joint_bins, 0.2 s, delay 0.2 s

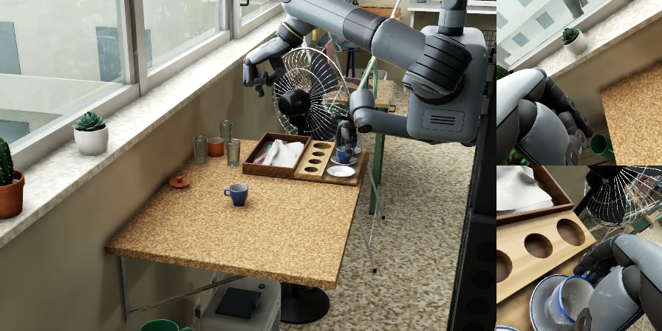R joints -27 16 -29 133 -36 -101 84, 331 -275 61, 0 0 -100, 40 -92 0, 65, tips 17 6 123, 27 87 125, 6 87 125, -13 40 67. L joints 107 116 -84 122 -90 76 -134, 459 313 410, 1 0 -100, -96 -27 -1, 0, tips 23 -44 81, 23 -47 124, 6 -44 75, -13 -40 67. Torso joints 790. Base. Camera 91 1618 794, 27 -88 -39, -96 -29 0

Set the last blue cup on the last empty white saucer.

133 126 128 135 129 125 111 172 128 128 128 128 128 128 128 128 128 128 128 128 128 127 128 128 128 129 129 0 128 128 128 128 128 128 128 128 128 128 128 128 128 128 128 128
